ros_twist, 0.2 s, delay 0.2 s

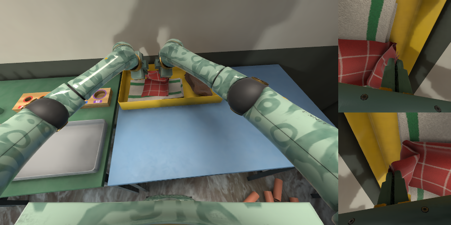R 708 42 890, 55 26 -79, -81 -7 -58, 3. L 702 122 888, 59 -17 -79, 81 8 59, 2. Base. Camera 154 0 1322, 57 0 -82, 0 -100 0

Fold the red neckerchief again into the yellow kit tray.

right_twist: {linear: {x: -0.122, y: -0.011, z: -0.074}, angular: {x: 0.00, y: 0.35, z: 0.00}}
right_gripper: {position: 0.000}
left_twist: {linear: {x: -0.111, y: -0.010, z: -0.074}, angular: {x: -0.01, y: 0.33, z: -0.01}}
left_gripper: {position: 0.000}
cmd_vel: {linear: {x: 0.000, y: 0.000}, angular: {z: 0.00}}
